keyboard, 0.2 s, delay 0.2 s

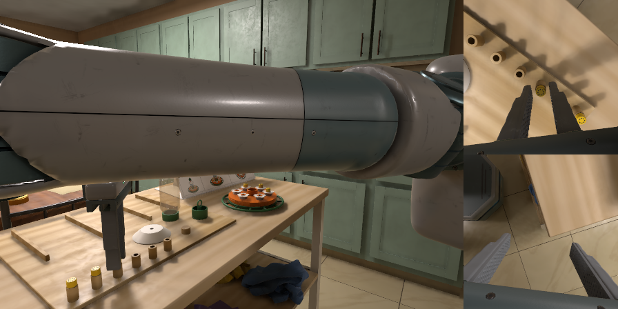R 423 146 1096, -20 97 -11, -46 0 89, 97. L -224 288 501, 0 100 0, 15 0 -99, 28. Base. Camera 1154, 0 17 99, 100 0 0

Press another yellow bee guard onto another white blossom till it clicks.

L> r2 x19
